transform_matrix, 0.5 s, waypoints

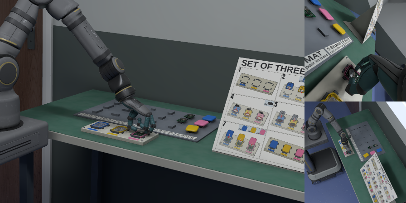R 326 -334 12, -1 0 -100, 1 -100 0, 16, tips 14 19 91, 15 57 92, 5 38 54. Base. Camera -993 -1041 503, 86 44 -25, 47 -88 6
matrix: 1.000 0.006 -0.006 0.326 0.006 -1.000 -0.003 -0.334 -0.006 0.003 -1.000 0.012; gripper: 0.016; thumb: 0.014 0.019 0.091; index: 0.015 0.057 0.092; middle: 0.005 0.038 0.054
base: 0.000 0.000 0.000

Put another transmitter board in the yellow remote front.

gripper: 0.031; thumb: 0.013 0.009 0.091; index: 0.013 0.069 0.091; middle: 0.005 0.037 0.062
